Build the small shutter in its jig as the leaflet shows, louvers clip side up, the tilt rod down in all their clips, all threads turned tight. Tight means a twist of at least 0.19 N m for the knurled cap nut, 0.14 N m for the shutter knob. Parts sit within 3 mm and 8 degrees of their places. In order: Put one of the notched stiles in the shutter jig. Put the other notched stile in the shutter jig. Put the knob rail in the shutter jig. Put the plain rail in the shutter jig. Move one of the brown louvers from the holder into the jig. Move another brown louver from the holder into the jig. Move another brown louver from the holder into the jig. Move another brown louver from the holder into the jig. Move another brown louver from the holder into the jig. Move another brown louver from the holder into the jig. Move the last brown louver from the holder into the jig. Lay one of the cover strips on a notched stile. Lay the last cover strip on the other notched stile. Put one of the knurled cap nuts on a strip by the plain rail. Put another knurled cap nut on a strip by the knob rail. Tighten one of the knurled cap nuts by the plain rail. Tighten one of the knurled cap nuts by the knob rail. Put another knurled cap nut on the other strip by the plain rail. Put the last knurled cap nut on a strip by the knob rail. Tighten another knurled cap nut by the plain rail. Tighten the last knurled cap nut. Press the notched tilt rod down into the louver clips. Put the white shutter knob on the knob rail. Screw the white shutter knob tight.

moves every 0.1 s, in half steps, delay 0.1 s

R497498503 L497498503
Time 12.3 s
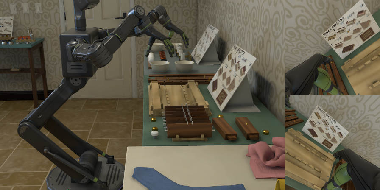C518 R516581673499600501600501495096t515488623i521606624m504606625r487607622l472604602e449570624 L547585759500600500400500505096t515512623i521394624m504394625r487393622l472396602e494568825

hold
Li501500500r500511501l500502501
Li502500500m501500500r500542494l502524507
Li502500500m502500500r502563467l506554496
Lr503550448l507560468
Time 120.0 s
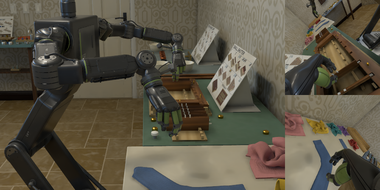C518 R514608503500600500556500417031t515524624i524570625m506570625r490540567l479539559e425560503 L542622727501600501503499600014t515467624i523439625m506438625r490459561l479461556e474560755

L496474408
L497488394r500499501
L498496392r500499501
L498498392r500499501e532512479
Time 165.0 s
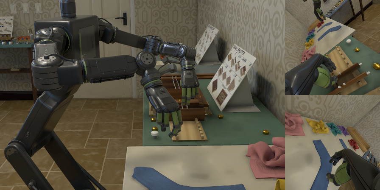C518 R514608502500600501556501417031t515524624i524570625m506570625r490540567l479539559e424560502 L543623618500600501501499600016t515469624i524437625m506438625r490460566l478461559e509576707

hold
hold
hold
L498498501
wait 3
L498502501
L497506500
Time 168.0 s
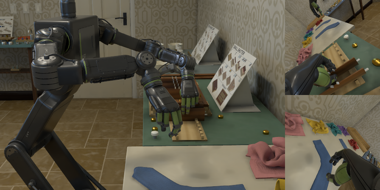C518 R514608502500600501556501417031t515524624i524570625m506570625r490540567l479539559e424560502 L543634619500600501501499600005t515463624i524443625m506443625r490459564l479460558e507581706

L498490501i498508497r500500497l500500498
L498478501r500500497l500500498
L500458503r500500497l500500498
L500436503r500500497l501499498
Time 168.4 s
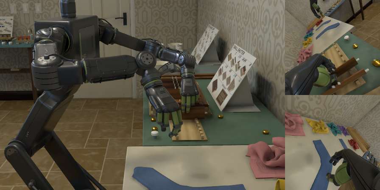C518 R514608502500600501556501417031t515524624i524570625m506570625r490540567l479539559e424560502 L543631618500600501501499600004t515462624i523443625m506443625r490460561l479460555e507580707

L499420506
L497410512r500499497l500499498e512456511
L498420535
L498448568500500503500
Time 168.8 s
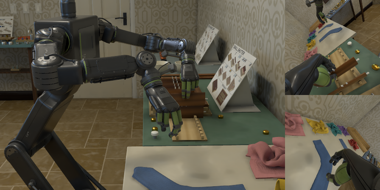C518 R514608502500600501556501417031t515524624i524570625m506570625r490540567l479539559e424560502 L543613620501600501501499600004t515462624i523443625m506443625r490459558l479459553e509573709

L499476591r499499499l500499499
L498492599
L498496599500502503500
L498498599t501485495r500499499l500500499
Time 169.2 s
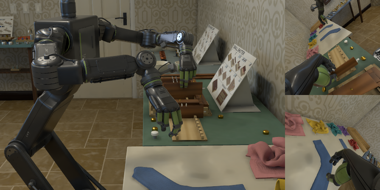C518 R514608502500600501556501417031t515524624i524570625m506570625r490540567l479539559e424560502 L542609640500600500501500600004t515462624i523443625m506443625r490458557l478458552e504570723

L498498599
L498500599500500503500e458480559
L496504598
L498510597
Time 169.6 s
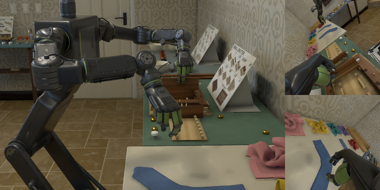C518 R514608502500600501556501417031t515524624i524570625m506570625r490540567l479539559e424560502 L542609661498600500502500600004t514462624i523443625m506443625r490458556l478458551e495567737

L497526579501500502500
L498546548
L499550521
L499538506
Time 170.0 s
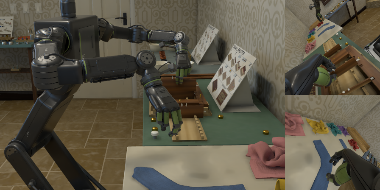C518 R514608502500600500556501417031t515524624i524570625m506570625r490540567l479539559e425560503 L541618676497600500502500600004t514462624i523443625m506443625r490458556l478458551e487567744

L498520501
hold
L497498500
hold
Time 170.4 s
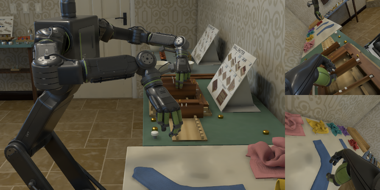C518 R514608502500600500556501417031t515524624i524570625m506570625r490540567l479539559e425560502 L541621676497600501502499600004t514462624i523443625m506443625r490458556l478458551e487568744

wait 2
L497498500
hold
L499498498
L499498498
hold
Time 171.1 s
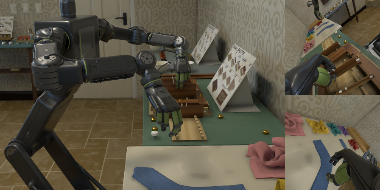C518 R514608502500600500556501417031t515524624i524570625m506570625r490540567l479539559e425560503 L541621676497600501502499600004t514462624i523443625m506443625r490458556l478458551e487568744

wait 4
L497502503497500503500
L497506503494500502500
L498506501
L498504501
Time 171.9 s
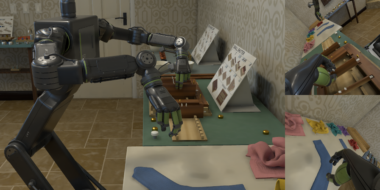C518 R514608502500600500556501417031t515524624i524570625m506570625r490540567l479539559e425560503 L541622676496600498502502600004t514462624i523443625m506443625r490458556l478458551e487568744

L497506500
L498508501
L501506502
L503502500t500486495r500499500
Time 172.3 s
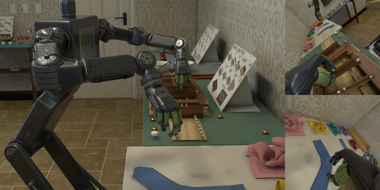C518 R514608502500600500556501417031t515524624i524570625m506570625r490540567l479539559e425560503 L541624676496600498502502600004t514462624i523443625m506443625r490458556l478458551e487569744

L500504500
L497506500
L496506501
L496502501
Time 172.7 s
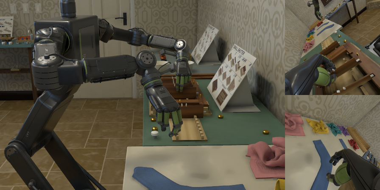C518 R514608502500600500556501417031t515524624i524570625m506570625r490540567l479539559e425560503 L542625676496600498502502600004t514462624i523443625m506443625r490457556l478458551e487570744

L496504501
L496506501
L500506500
L503502500
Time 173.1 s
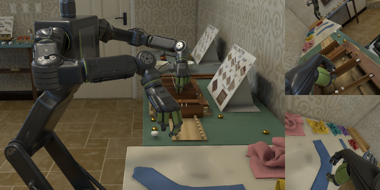C518 R514608502500600500556501417031t515524624i524570625m506570625r490540567l479539559e425560503 L541627676496600498502502600004t514462624i523443625m506443625r490457556l478458551e487570744

L500504500
L497508500
L496510501499500496500
L493510501499500493500
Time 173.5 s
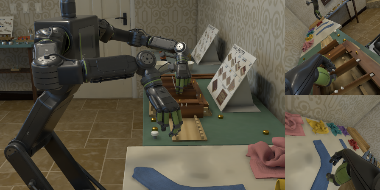C518 R514608502500600500556501417031t515524624i524570625m506570625r490540567l479539559e425560503 L542628676496600498502502600004t514462624i523443625m506443625r490457556l478458551e487571743

L493508501
L496506501
L500504500
hold
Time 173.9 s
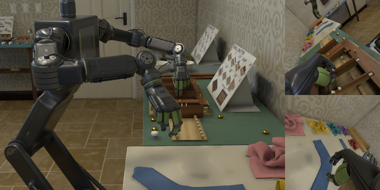C518 R514608502500600500556501417031t515524624i524570625m506570625r490540567l479539559e425560503 L541631676499600498502502600004t514462624i523443625m506443625r490457556l478458551e486571744

hold
hold
Lt500493498i500503499m500504499
Lt500501500i500501500m500501500
Lt500502500i500498500m500498500
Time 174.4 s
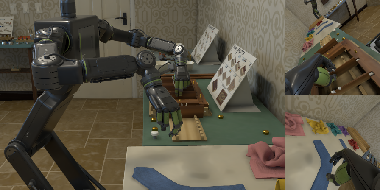C518 R514608502500600500556501417031t515524624i524570625m506570625r490540567l479539559e425560503 L541631676499600498502502600005t514463624i524443625m506443625r490457556l478458551e486571744

Lt500504500i500496500m500496500
Li500496500m500496500
Lt500503500r500501501l500500501
Li500498500m500498500r500502503l500501504
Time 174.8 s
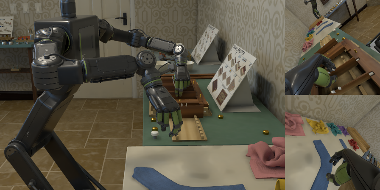C518 R514608502500600500556501417031t515524624i524570625m506570625r490540567l479539559e425560503 L541631676499600498502502600012t514467624i524440625m506440625r490457556l478458551e486571744

Lt501501500r500503504l500501503
L498490501t501501500r500501506l501502505
L498478501l501500503
L498458501r500500502l500500503
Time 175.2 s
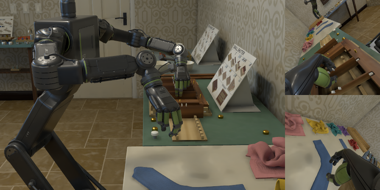C518 R514608502500600500556501417031t515524624i524570625m506570625r490540567l479539559e425560503 L541631676499600498502502600016t515468624i524438625m506438625r490460561l478460555e486571744

L497434500r500500502l500500502
L498432481r500500502
L499450447r500500502e528488480
L500470418502500499500r500500502l501500501e543502461
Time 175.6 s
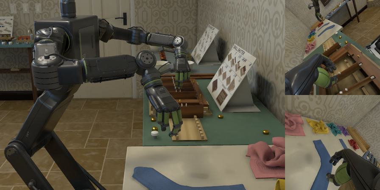C518 R514608503500600500556500417031t515524624i524570625m506570625r490540567l479539559e425560503 L541618673499600498502502600016t515469624i524438625m506438625r490459564l478460558e488567743

L502486403e547514450
L503496398502500499500
L501498399l500501501
L500498398502500499500
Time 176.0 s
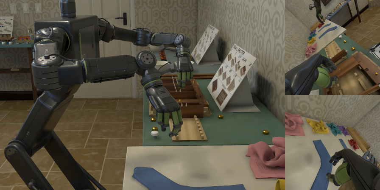C518 R514608502500600500556501417031t515524624i524570625m506570625r490540567l479539559e425560503 L542615652500600499502501600016t515469624i524438625m506438625r490459566l479460559e498571731

L501498399
L500506413502500499500
L500524436
L498532463
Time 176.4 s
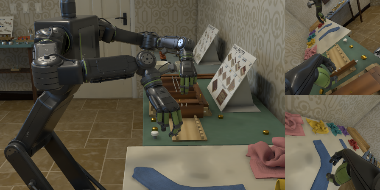C518 R514608502500600501556501417031t515524624i524570625m506570625r490540567l479539559e425560502 L543617631500600501502499600016t515469624i524438625m506438625r490460566l479461560e506574716

L497532487
L498520501
L498508504
hold
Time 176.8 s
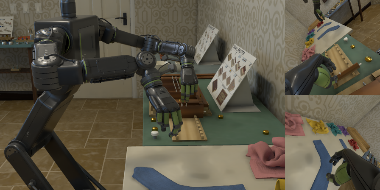C518 R514608502500600501556501417031t515524624i524570625m506570625r490540567l479539559e424560502 L543623628500600501502499600016t515469624i524438625m506438625r490460566l479461560e506576715

hold
hold
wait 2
L499498506
hold
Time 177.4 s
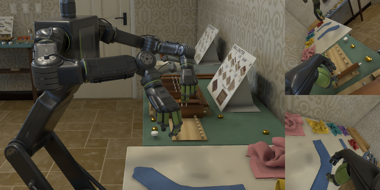C518 R514608502500600501556501417031t515524624i524570625m506570625r490540567l479539559e424560502 L543623628500600501502499600016t515469624i524438625m506438625r490460566l479461560e506576715

hold
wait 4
L498500501
L497506500499498498500
L497516500
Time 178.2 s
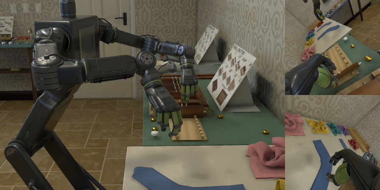C518 R514608502500600501556501417031t515524624i524570625m506570625r490540567l479539559e424560502 L543623628500600501502499600016t515469624i524438625m506438625r490460566l479461560e506577715

L498522501e500502497
L498524501e501504494
L500524503500500500500
L497526503
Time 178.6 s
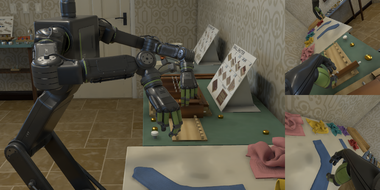C518 R514608502500600501556501417031t515524624i524570625m506570625r490540567l479539559e424560502 L543628628501600500501500600016t515469624i524438625m506438625r490460566l479461560e505577715

L498522501
L498516501
L498510501
hold
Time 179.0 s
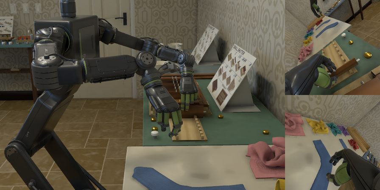C518 R514608502500600501556501417031t515524624i524570625m506570625r490540567l479539559e424560502 L543633628500600501501499600016t515469624i524438625m506438625r490460566l479461560e505580714

hold
hold
Lt500496500i500504500m500504500
hold
Lt500496500i500504500m500504500
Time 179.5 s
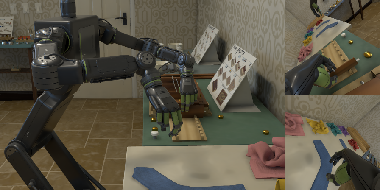C518 R514608502500600501556501417031t515524624i524570625m506570625r490540567l479539559e424560502 L543634628500600500501500600011t515466624i524441625m506441625r490460566l479461560e505580714

Lt500496500i500504500m500504500
Lt500496500i500504500m500504500
Lt500501500m501500500
Lt501494498i499502499m500502499r500500499l500500499
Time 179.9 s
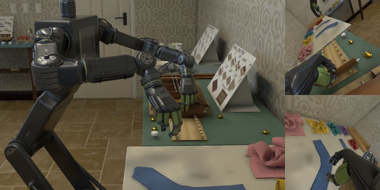C518 R514608502500600501556501417031t515524624i524570625m506570625r490540567l479539559e424560502 L543633628501600500501500600007t515465625i524444626m506443626r490460566l479461560e505580714

Lt501487495i499504498m500505497r500500497l501500497
Lt502482493i498506497m499507496
Lt502484494i498507497r500500497l501499497
L498490501i498508497m499508497r500500497l501500497
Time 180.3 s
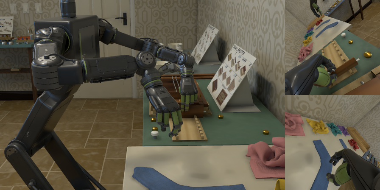C518 R514608502500600501556501417031t515524624i524570625m506570625r490540567l479539559e424560502 L543634628500600500501500600004t515462623i523443625m506443625r490460563l479461557e505580714

L498478501r500500497l500500498
L500456503i499508497r500500497l500500498
L497434503r500500497l500500498
L497422515
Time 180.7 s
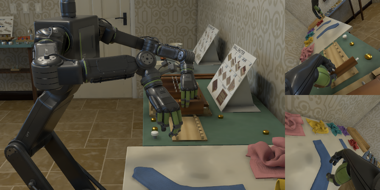C518 R514608502500600501556501417031t515524624i524570625m506570625r490540567l479539559e424560502 L543625628501600500501500600004t515462624i523443625m506444625r490460559l479461554e506577715

L499422540501500502500t501485495m500507496r500499498l500499498
L497440567
L495472589500500503500e472478564
L495494602498500504500r499499499l500499499e464482567
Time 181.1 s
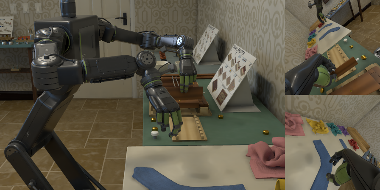C518 R514608502500600501556501417031t515524624i524570625m506570625r490540567l479539559e424560502 L542613641500600501501499600004t515463624i523443625m506444625r490459557l479460552e502571725

L494500605499502506500
L495508593
L496524572r500499499l500499499
L496534547
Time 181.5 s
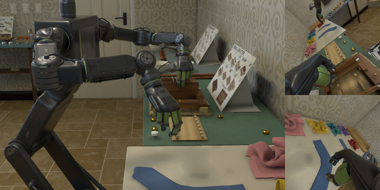C518 R514608502500600500556501417031t515524624i524570625m506570625r490540567l479539559e425560502 L541616661498600500502500600004t515462624i523443625m506444625r490458556l478459551e493569738

L498530520501500502500
L499520506
hold
hold
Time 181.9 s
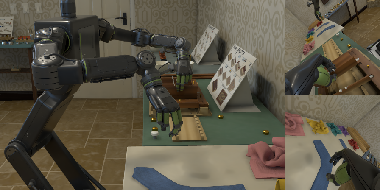C518 R514608502500600501556501417031t515524624i524570625m506570625r490540567l479539559e425560503 L541621663497600501502499600004t515462624i523443625m506444625r490458556l478458551e492570738

hold
hold
hold
L497498500
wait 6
L498502501494502499500
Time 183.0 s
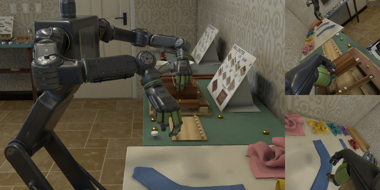C518 R514608502500600500556501417031t515524624i524570625m506570625r490540567l479539559e425560502 L541621663497600501502499600004t515462624i523443625m506444625r490458556l478458551e492570738

L498504501492502499500
L498506501494502499500
L500506500
L500508500t500485495r500499500
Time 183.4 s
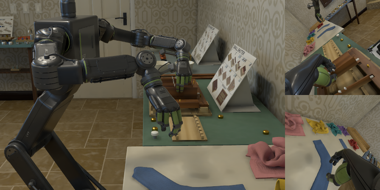C518 R514608502500600500556501417031t515524624i524570625m506570625r490540567l479539559e425560502 L541622663497600497504503600004t515462624i523443625m506444625r490458556l478458551e491571739

L498508501
L500506500
L503504500
L501504502
